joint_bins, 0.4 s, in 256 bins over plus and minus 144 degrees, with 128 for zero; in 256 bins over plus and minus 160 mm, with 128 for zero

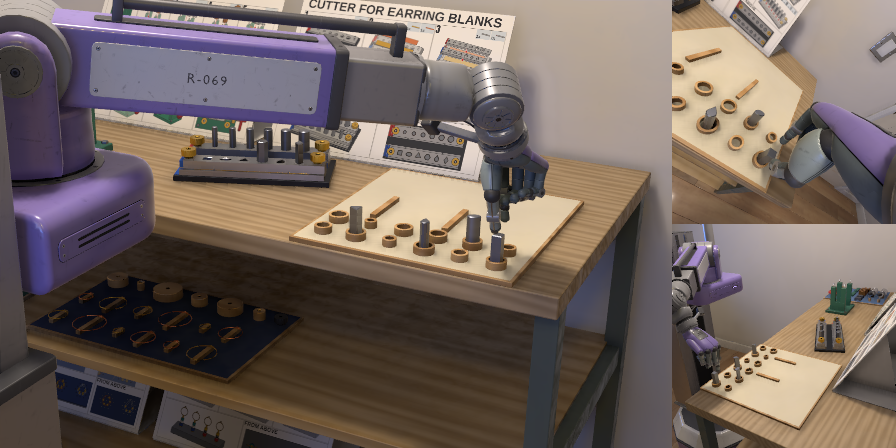R joints 53 83 76 32 -63 -62, 495 -425 83, 0 0 -100, 100 -1 0, 10, tips 15 27 122, 15 69 123, 7 36 87, -8 31 78, -18 32 70. Torso joints 702. Base. Camera -864 -854 626, 83 42 -37, 45 -89 1

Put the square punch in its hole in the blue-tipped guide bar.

128 128 127 128 128 128 30 128 128 128 128 128 128 128 128 128 128 128 128 128 128 128 128 128 128 128
